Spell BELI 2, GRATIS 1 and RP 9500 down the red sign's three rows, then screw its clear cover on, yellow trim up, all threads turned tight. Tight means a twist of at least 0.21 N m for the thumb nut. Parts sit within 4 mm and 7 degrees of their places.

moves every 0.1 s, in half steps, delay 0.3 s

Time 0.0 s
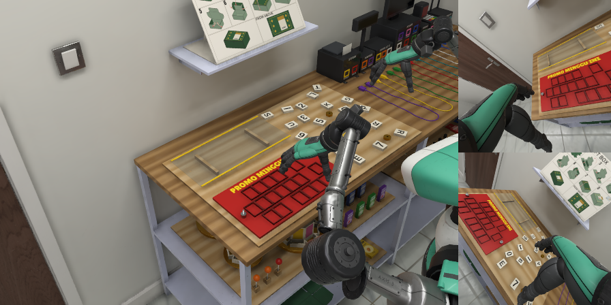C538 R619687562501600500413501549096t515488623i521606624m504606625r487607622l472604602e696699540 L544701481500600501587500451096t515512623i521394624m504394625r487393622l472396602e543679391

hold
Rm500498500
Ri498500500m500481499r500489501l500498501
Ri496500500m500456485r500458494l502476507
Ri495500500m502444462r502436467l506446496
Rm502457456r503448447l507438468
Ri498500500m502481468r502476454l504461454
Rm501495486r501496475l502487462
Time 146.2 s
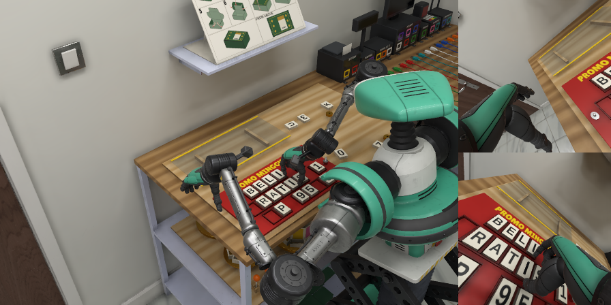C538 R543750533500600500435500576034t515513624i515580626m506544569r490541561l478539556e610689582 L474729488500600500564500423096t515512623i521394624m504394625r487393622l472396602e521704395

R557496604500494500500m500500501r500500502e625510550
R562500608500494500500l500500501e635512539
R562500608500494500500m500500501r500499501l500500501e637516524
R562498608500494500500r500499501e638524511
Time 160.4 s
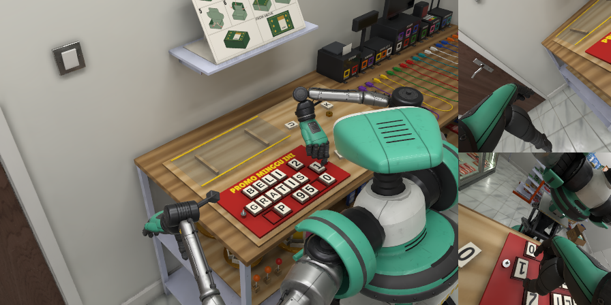C538 R569747554499600500542500409034t515513625i515581625m506543574r490541566l479539560e637701555 L452729446500600500564500423096t515512623i521394624m504394625r487393622l472396602e500704354

R553522543500508500500e531506495
R537524531
R521524517501502497500
R508518507
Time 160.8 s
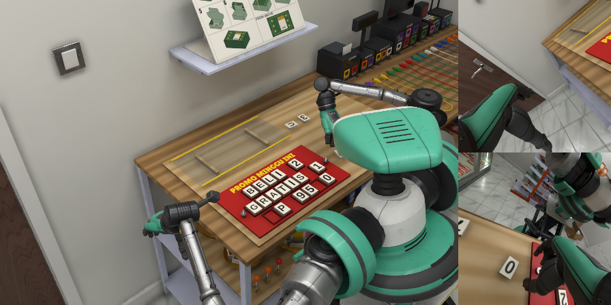C538 R585749568499600500535500406034t515513625i515581625m506543574r490541566l479539560e648703553 L453729446500600500564500423096t515512623i521394624m504394625r487393622l472396602e500705354

R502510504
hold
hold
hold
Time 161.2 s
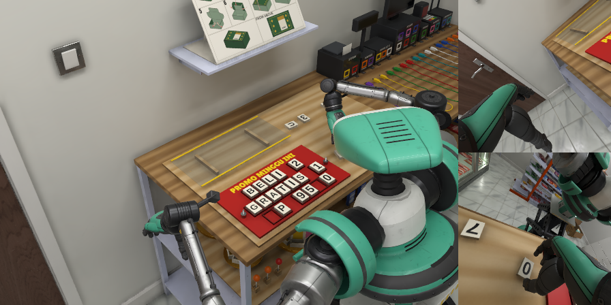C538 R589753571500600500533500406034t515513625i515581625m506543574r490541566l479539560e649704553 L452729446500600500564500423096t515512623i521394624m504394625r487393622l472396602e500705354

hold
R499508498
R499516498500498500500
R499522498
R500524500t500503500i500497500
R500518500t500505500i500495500
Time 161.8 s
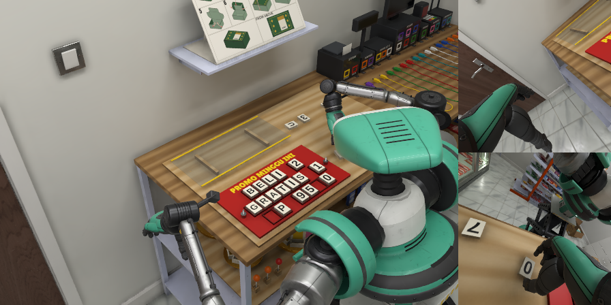C538 R589755571500600500533500406034t515513625i515581625m506543574r490541566l479539560e649705553 L452729446500600500564500423096t515512623i521394624m504394625r487393622l472396602e500705354

R500510500t500505500
R500504500t500505500i500495500
Rt500504500i500495500
Rt500504500
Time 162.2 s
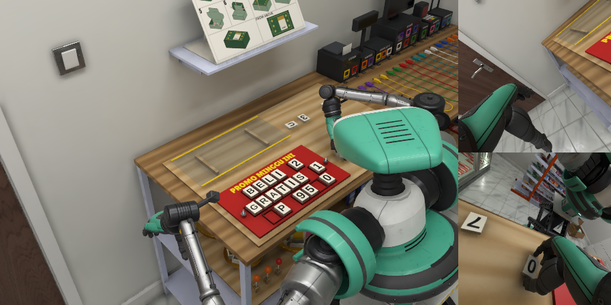C538 R589759571500600500534500406029t515516625i515577625m506543574r490541566l479539560e648706553 L452729447500600500564500423096t515512623i521394624m504394625r487393622l472396602e500705354

Rt500505499i501494499m500500499r500500499
R500500500t501510498i502489498m500500497r500500497l500500498
R500494500501500502500t501514497i502484497l501500497
R500482500m500500497r500500497
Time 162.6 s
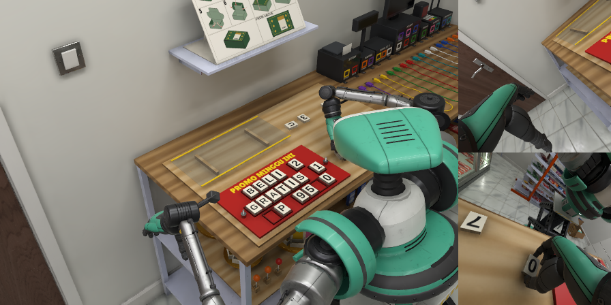C538 R589759571500600500534500406025t515519625i515576626m506543574r490541566l479539560e648706553 L452729446500600500564500423096t515512623i521394624m504394625r487393622l472396602e500704354

R497466495t501514497i501485497m500500497r500500497l501501497
R493454486500496500500m500500497
R479452465500492500500m500500497r500500497l500500498
R465456444500488500500m500500497r500500497l500500498e484480503
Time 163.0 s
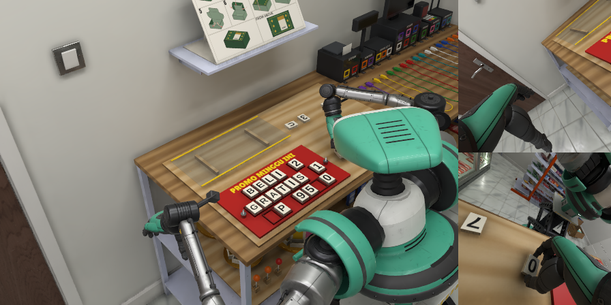C538 R589756570499600500534500406024t515520624i515574625m506544570r490540562l479539556e649705553 L452729447500600500564500423096t515512623i521394624m504394625r487393622l472396602e500705354

R450472422499482498500e476484505
R442486408499478498500m500500497r500501497l500501498e461490507
R439496403499478498500e451496508
R439498403498478501500e443494507
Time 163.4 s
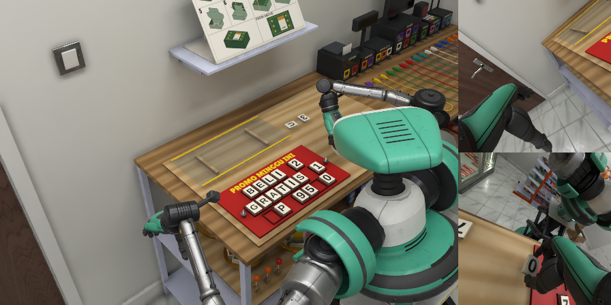C538 R584747562500600501541501409024t515520624i515574625m506544567r490540560l479540554e647703553 L452729447500600500564500423096t515512623i521394624m504394625r487393622l472396602e500704354

R447506410498480501500m500501498r500501498l500501498e447496505
R453508423498482501500
R461512441498486501500
R473518455498490501500
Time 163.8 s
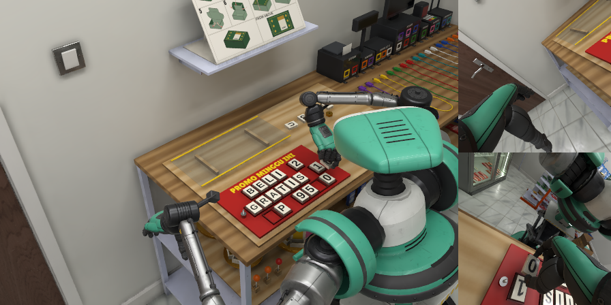C538 R570747539500600501557500418024t515520624i515574625m507544564r490541557l478541552e634700555 L452729446500600500564500423096t515512623i521394624m504394625r487393622l472396602e500704354

R485518474
R492514488501498502500
R497508495
hold
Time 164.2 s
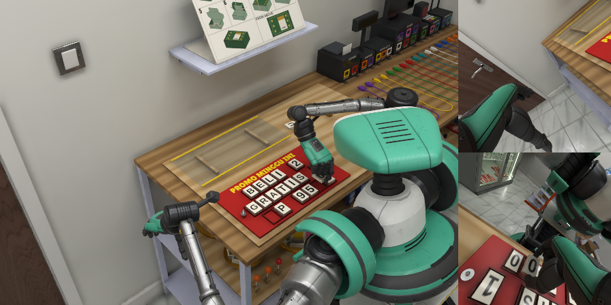C538 R563750529500600500563500422024t515520624i515574625m507545563r490542556l478541551e626702555 L452729446500600500564500423096t515512623i521394624m504394625r487393622l472396602e500704354

R501500502
R501500502
hold
hold
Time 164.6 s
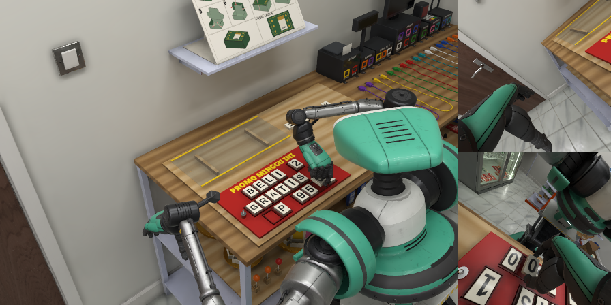C538 R563751528500600500563501423024t515520624i515574625m507545563r490542556l478541551e626702555 L452729446500600500564500423096t515512623i521394624m504394625r487393622l472396602e500704354

R500506500499496498500
R501514502500492496500
R499518503
R498518501t500511498i501489498r500501500
R500514500t500504500i501496500
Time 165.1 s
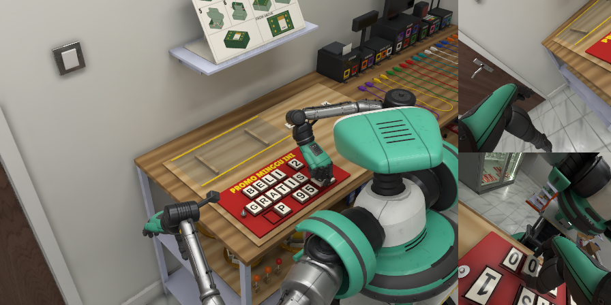C538 R563753529501600500565499424024t515520624i515574625m507545563r490542556l478541551e625703555 L452729446500600500564500423096t515512623i521394624m504394625r487393622l472396602e500704354

R502508499t500499500i500501500r500499500
R502504499t500499500i500501500r500499500
Rt500501500i500499500
R500500500t500501500i500501500
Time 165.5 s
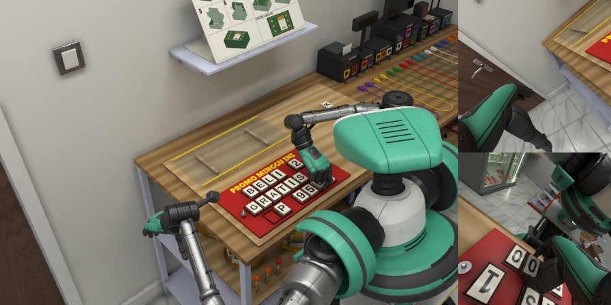C538 R563756529501600500566499425026t515519624i515574625m507545563r490542556l478541551e624704555 L452729446500600500564500423096t515512623i521394624m504394625r487393622l472396602e500704354

R500496500t500497500i500505500
Rt500496500i500506500
hold
Ri500501500m500499503r500499502l500499501
Rt500497500
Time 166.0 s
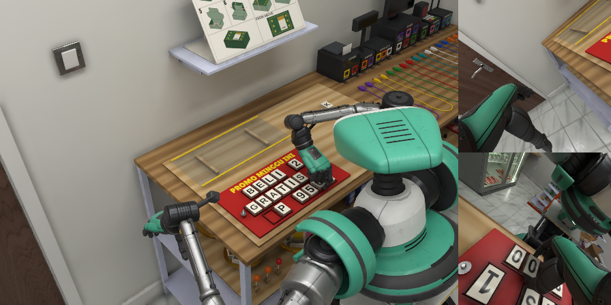C538 R563756529502600500566499425029t515517624i514577625m507545563r490541556l478541551e624704555 L452729447500600500564500423096t515512623i521394624m504394625r487393622l472396602e500704354

hold
Rr500500501l500500501
R500498500t500497500
R500490500t500496500
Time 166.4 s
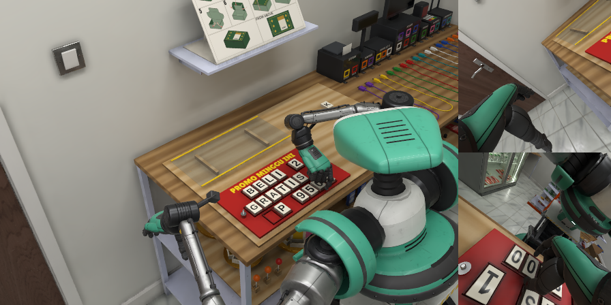C538 R563756529501600500566499425031t515516624i514580625m506544566r490540558l478541552e624704555 L452729446500600500564500423096t515512623i521394624m504394625r487393622l472396602e500704354

R501482502t500498500m500500502r500500502l501500502e504488500
R511472508500510500500t501500500m500500505r500499503l501498503e518482500
R523464516501520497500t501500500i500501500m500500506r500500505l501499505
R541468532503536496500t501500500m500500505r500500504
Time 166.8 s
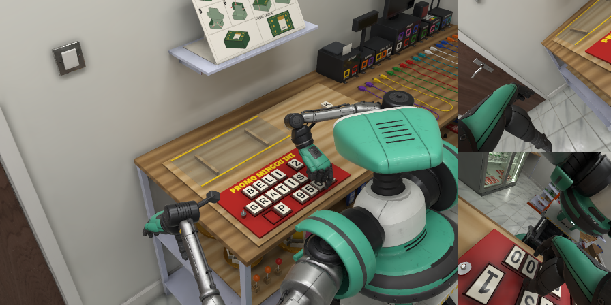C538 R563754529501600500566499425034t515513624i514580625m506544566r490541559l478541553e625703555 L452729447500600500564500423096t515512623i521394624m504394625r487393622l472396602e500704354

R556478544503552496500t499500500m500500503r500501503l500500503
R570490556502564495500m500500502r500500502
R577496561501570493500i501500500r500500502l500500502e612506479
R578500563500574491500e605504471
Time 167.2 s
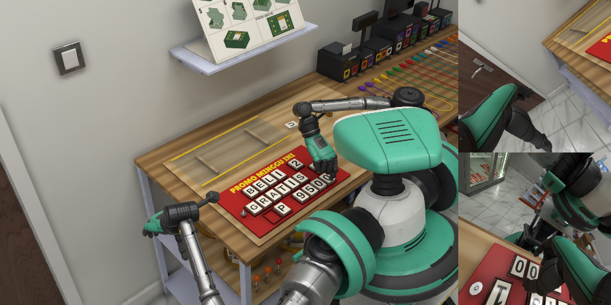C538 R571747535503600502545500410034t516513624i514580625m506543573r490540564l479539557e637701555 L452729446500600500564500423096t515512623i521394624m504394625r487393622l472396602e500705354

R579500565498574492500
R579500565499572494500
R581500564498572492500t501500500
R581500566498574492500
